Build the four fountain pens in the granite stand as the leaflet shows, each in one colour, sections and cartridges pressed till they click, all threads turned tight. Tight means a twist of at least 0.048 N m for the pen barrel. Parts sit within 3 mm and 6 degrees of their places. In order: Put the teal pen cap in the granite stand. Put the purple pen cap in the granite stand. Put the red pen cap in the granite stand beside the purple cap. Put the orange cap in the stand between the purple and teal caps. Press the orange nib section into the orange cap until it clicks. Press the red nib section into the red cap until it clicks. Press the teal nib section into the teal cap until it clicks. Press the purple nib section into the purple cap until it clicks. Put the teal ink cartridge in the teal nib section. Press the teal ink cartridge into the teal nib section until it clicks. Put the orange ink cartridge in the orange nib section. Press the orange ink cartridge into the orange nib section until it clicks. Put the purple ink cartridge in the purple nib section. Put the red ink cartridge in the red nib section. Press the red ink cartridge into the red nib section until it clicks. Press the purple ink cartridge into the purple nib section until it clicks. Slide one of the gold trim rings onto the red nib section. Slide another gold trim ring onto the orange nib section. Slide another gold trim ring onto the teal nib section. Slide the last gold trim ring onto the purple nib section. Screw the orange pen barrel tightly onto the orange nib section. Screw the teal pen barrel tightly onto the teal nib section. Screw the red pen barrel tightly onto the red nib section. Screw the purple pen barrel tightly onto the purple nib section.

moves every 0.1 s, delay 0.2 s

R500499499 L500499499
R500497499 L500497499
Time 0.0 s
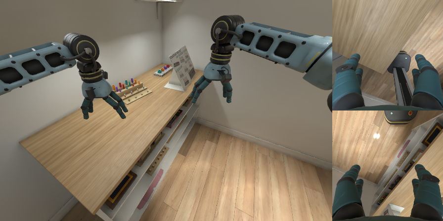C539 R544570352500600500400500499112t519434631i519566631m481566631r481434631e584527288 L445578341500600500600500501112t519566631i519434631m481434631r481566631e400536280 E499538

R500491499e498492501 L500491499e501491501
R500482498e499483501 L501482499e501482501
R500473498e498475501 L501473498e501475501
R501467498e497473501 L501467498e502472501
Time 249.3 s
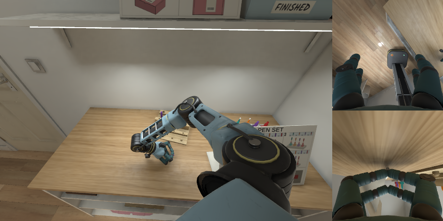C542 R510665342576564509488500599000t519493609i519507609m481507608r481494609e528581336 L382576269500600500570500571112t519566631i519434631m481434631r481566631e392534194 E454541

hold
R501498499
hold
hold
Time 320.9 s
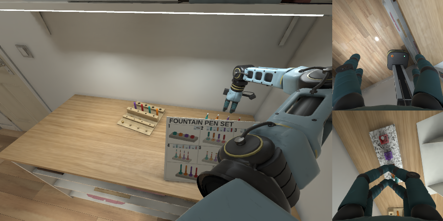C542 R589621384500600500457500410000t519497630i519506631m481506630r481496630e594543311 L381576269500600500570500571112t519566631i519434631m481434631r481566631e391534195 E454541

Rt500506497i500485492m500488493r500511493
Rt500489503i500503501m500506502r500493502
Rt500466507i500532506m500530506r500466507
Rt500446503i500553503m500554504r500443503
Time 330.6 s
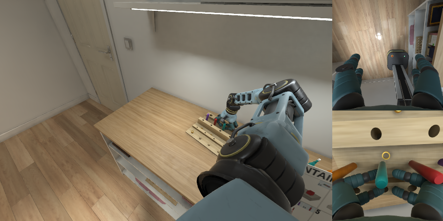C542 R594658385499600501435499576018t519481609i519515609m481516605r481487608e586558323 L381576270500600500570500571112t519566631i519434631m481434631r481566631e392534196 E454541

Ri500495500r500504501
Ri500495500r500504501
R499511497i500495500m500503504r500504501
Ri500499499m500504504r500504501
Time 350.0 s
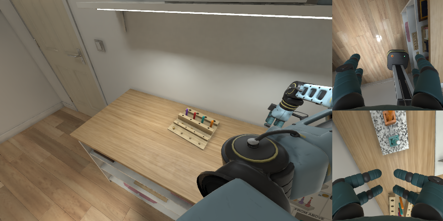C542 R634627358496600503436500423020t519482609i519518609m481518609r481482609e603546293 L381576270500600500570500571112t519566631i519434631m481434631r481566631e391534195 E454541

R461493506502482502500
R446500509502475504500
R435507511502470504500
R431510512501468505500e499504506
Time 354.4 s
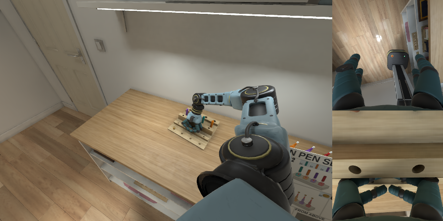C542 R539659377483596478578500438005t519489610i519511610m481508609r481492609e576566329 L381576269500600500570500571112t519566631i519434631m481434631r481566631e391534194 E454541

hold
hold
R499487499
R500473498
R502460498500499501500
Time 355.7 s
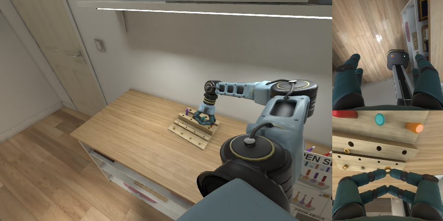C542 R562636368489596474593500462005t519490609i519511610m481507608r481493608e592554315 L381576269500600500570500571112t519566631i519434631m481434631r481566631e391534194 E454541

R573488472498473500500
R572488472498474500500
R572488472498474499500t500502499i500495496e513490474
R572488473498474499500
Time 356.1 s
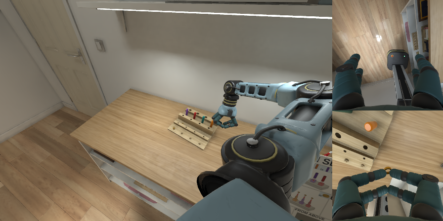C542 R583633360496595470599501489005t519490609i519511610m481507608r481493608e598549305 L381576269500600500570500571112t519566631i519434631m481434631r481566631e391534195 E454541

R572488473499474499500
R572488474499474499500
R572488474499474499500
R571488475498474499500e505495481
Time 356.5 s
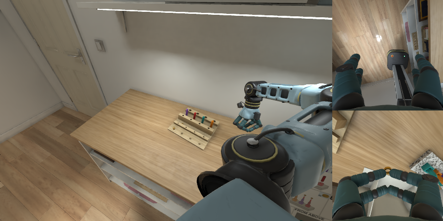C542 R609629350506595469598501520005t519490610i519511610m481507608r481493608e602546296 L381577269500600500570500571112t519566631i519434631m481434631r481566631e391535195 E454541

R572488475498474499500e505499482
R572489476499474498500
R571489476499474498500
R568492477499475498500
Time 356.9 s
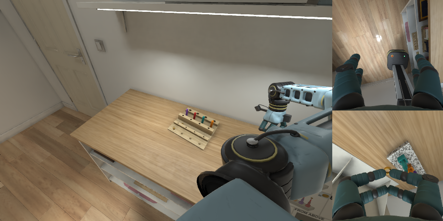C542 R634625342515594471587501549005t519490610i519511610m481507608r481493608e604544290 L381577270500600500570500571112t519566631i519434631m481434631r481566631e391535195 E454541

R562497479499477498500
R543510485500484499500
R524519492500491499500
R509518497
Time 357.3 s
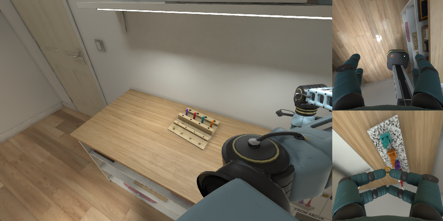C542 R657623335524594475570501572005t519490610i519511609m481507608r481493608e604546288 L381576270500600500570500571112t519566631i519434631m481434631r481566631e391535195 E454541

hold
hold
hold
hold
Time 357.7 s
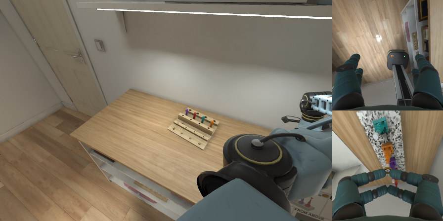C542 R660629333526594476566501575005t519490610i519511609m481507608r481493608e604549288 L381576270500600500570500571112t519566631i519434631m481434631r481566631e391535195 E454541

R501501499502500501500
R501503498503500503500
R501504498
R501504498501500501500
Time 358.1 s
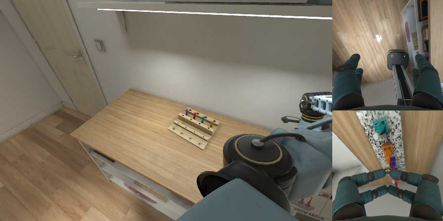C542 R661629334525594477566500575005t519490610i519511609m481507608r481493608e605549288 L381576270500600500570500571112t519566631i519434631m481434631r481566631e391535195 E454541

R500505499498500497500
R499505499495499494500
R499506500494500493500e497502508
R499507500495500494500
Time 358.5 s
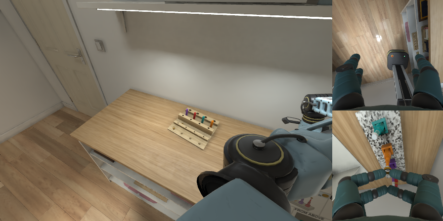C542 R661631333526594477566500575005t519490610i519511609m481507608r481493608e604550289 L381576270500600500570500571112t519566631i519434631m481434631r481566631e391535195 E454541

R499509500
R499510499
R499509499
R500507499
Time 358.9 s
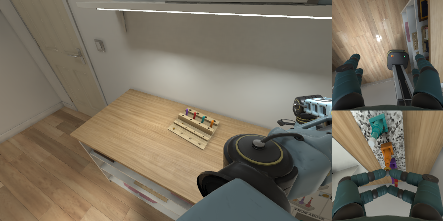C542 R661634333531591472566500575005t519490610i519511609m481507608r481493608e604551292 L381576270500600500570500571112t519566631i519434631m481434631r481566631e391535195 E454541

hold
R500502499
R501500498
R502500497
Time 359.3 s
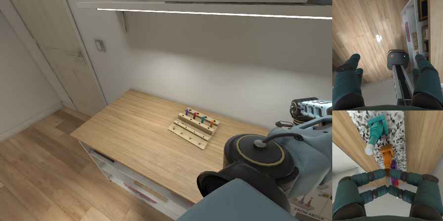C542 R661636334531591472566500575005t519490610i519511609m481507608r481493608e604553292 L381576270500600500570500571112t519566631i519434631m481434631r481566631e391535195 E454541

R502500497501500501500
R501501497502500502500
R500502498503500504500
R500503498505500505500
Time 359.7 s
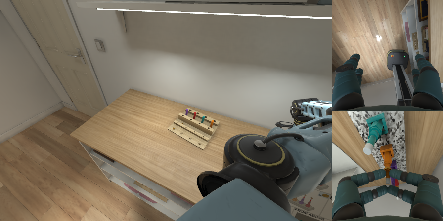C542 R661637333531591473566500575005t519490610i519511609m481507608r481493608e604553292 L381576270500600500570500571112t519566631i519434631m481434631r481566631e391535195 E454541

R500503498506500506500
R500504498506500507500
hold
hold
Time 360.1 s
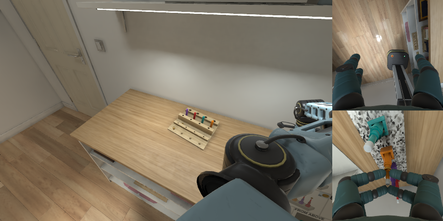C542 R661638333524595479566500575005t519490610i519511609m481507608r481493608e605554290 L381576270500600500570500571112t519566631i519434631m481434631r481566631e391535195 E454541

hold
hold
Rt500502499i500498498m500499499r500501499
Rt500501500i500500501m500500501r500501500
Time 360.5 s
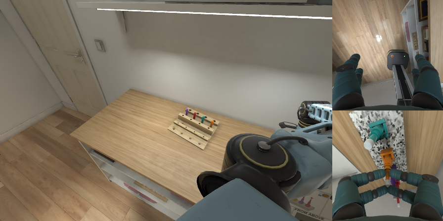C542 R661638333522595480566500575005t519490610i519511609m481507608r481493608e605555289 L381576270500600500570500571112t519566631i519434631m481434631r481566631e391534195 E454541

Rt500498500i500502500m500502500r500498500
Rt500495500i500505500m500505500r500495500
Rt500490500i500509500m500510500r500490500
Rt500493499i500506499r500490500
Ri500504500r500493501
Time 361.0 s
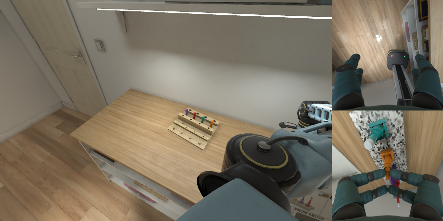C542 R661638333522595480566500575010t519487610i519513609m481509608r481491608e605555289 L381576270500600500570500571112t519566631i519434631m481434631r481566631e391535195 E454541

hold
Rm500502500
Rr500499500
Rt500501500
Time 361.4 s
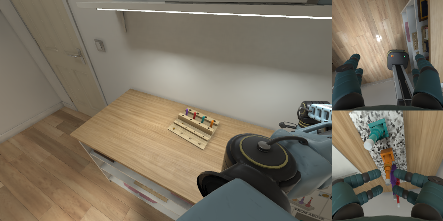C542 R661638333522595480566500575020t519482609i519518609m481518609r481482609e605555289 L381576270500600500570500571112t519566631i519434631m481434631r481566631e391535195 E454541

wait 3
R500486499i500499500
R500472499
R498459499
R493455501501502500500
R477463507501508500500e499479492
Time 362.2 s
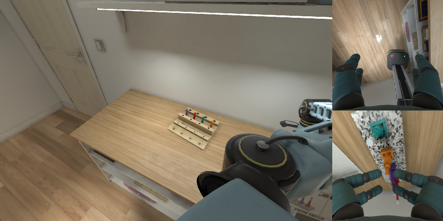C542 R661633333522595480566500575019t519482609i519518609m481518609r481482609e605551287 L381576270500600500570500571112t519566631i519434631m481434631r481566631e391535195 E454541

R458475514501514501500
R442491520500519501500
R433502524500522501500
R428508525500523501500
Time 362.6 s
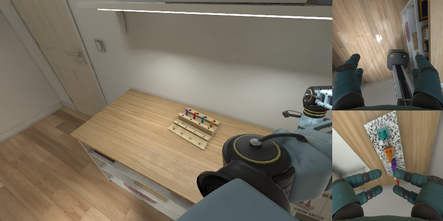C542 R652622337520596479573499568019t519482609i519517609m481518609r481482609e604544286 L381577270500600500570500571112t519566631i519434631m481434631r481566631e391535195 E454541

R427510526500524501500e495501518
R427510525500524501500e495505519
R427511526501524501500e494507523
R427511526501524501500e493510526
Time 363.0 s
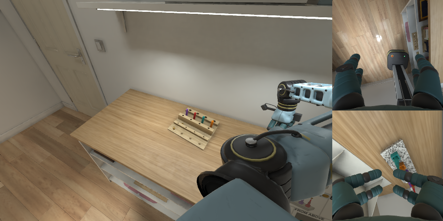C542 R625624347513596474590499543019t519482609i519517609m481518609r481482609e603543292 L381577270500600500570500571112t519566631i519434631m481434631r481566631e391534195 E454541

R427511526501524501500
R426510527501523501500
R427510527501523501500
R427510527501523501500
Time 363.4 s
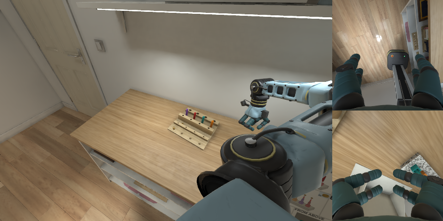C542 R603628355506596473598499519019t519482609i519517609m481518609r481482609e600546301 L381576270500600500570500571112t519566631i519434631m481434631r481566631e391534195 E454541

R427510527501524501500
R428510527501524501500
R428510527501523501500
R428510528501523501500
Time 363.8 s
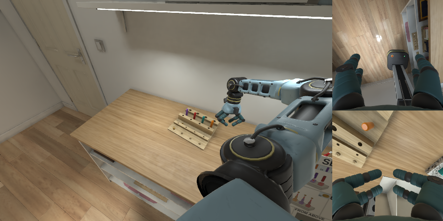C542 R577632365498596473600499491019t519482609i519517609m481518609r481482609e594551313 L381576269500600500570500571112t519566631i519434631m481434631r481566631e391534195 E454541

R428510529501523500500
R428510529501524500500
R429510529502523500500
R432513528502522500500
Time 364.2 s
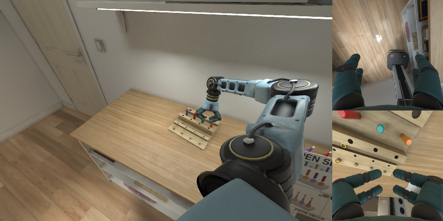C542 R552635376491596474593499464019t519482609i519517609m481518609r481482609e584559324 L381576269500600500570500571112t519566631i519434631m481434631r481566631e391534194 E454541

R440517525502520500500
R458523517501514500500e464516519
R477526509501508500500
R492519503 L501499498
